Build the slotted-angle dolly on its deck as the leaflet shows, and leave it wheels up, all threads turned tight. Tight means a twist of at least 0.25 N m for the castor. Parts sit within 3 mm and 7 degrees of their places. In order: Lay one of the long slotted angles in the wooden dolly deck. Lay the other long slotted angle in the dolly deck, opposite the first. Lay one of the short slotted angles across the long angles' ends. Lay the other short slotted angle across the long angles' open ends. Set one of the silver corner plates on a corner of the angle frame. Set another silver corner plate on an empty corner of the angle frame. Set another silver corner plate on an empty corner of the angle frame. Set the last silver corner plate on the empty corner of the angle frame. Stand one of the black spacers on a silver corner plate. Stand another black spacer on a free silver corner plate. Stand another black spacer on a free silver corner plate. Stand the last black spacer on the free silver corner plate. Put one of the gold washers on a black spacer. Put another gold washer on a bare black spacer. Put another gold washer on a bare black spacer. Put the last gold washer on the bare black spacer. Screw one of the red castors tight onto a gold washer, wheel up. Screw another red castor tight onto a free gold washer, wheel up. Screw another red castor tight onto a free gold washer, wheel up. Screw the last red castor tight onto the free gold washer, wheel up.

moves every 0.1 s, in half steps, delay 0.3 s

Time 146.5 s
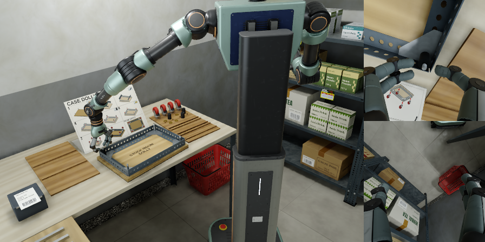C527 R648667683500600500400500500126t500425646i512574647m488574647e646628606 L388704588499600505448503415033t500526630i512476630m488476630e444595560

L599492585500514498500
L601492587500516498500
L599492585500516500500
L599492583500516500500
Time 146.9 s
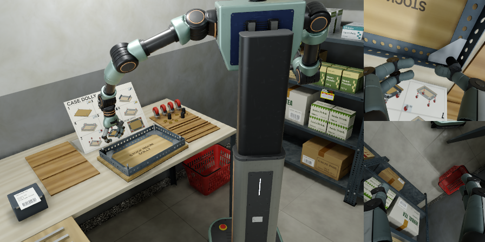C527 R648667683500600500400500500126t500425646i512574647m488574647e646627606 L404699601499600503440502420033t500526630i512476630m488476630e438581558

L599492583500514500500
L599490583500514500500
L599492587500516500500
L599492587498516500500
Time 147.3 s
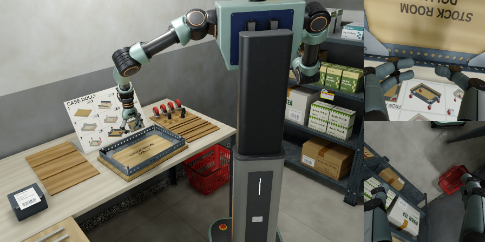C527 R648667683500600500400500500126t500425646i512574647m488574647e646628606 L427698622499600503431502428033t500525630i512476630m488476630e441590560

L599492583498516500500
L599492583500516500500
L599492585500516500500
L592492579498514500500
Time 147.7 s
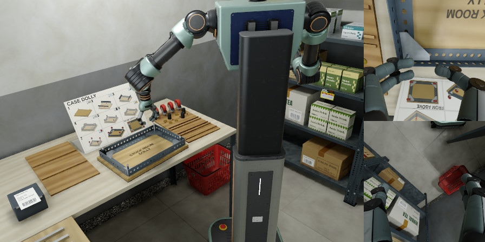C527 R648667683500600500400500500126t500425646i512574647m488574647e646628606 L445697638499600502424501435033t500525630i512476630m488476630e450605563

L586494572500512498500
L560508548500510500500
L533522524
L511518506500502500500
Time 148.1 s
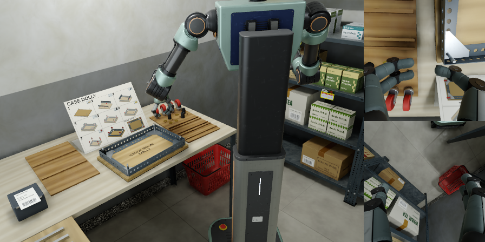C527 R648667683500600500400500500126t500425646i512574647m488574647e646628606 L465696656500600501417501444033t500525630i512476630m488476630e468623575

hold
hold
L500498498
hold
